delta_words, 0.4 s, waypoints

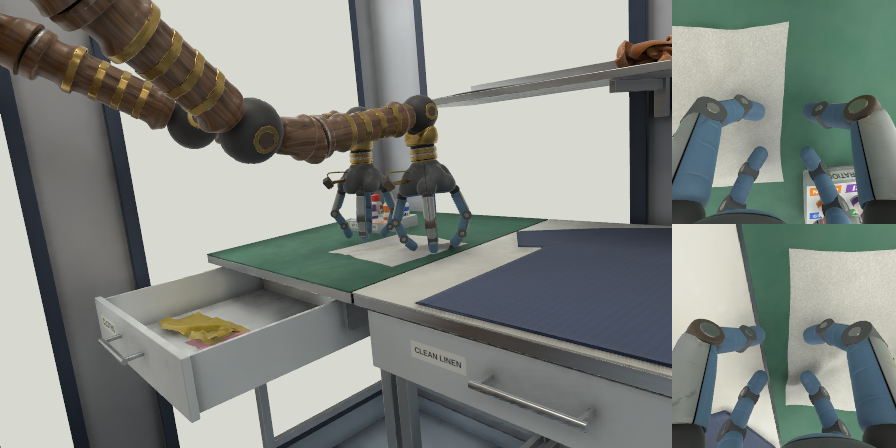R 193 251 1088, 3 100 -5, 19 4 98, 71, tips 0 -45 179, 45 0 179, 0 45 179, -45 0 179. L 53 251 1292, -3 100 4, -98 -3 17, 71, tips 0 45 179, 45 0 179, 0 -45 179, -45 0 179. Base. Camera 1083, -2 17 99, 99 11 0

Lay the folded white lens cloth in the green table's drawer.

R right 3 near 5 open 10t500494500i506500500m500506500r493500500 L left 4 away 6 tipright 1 open 10t500506500i507500500m500494500r494500500 B500500500
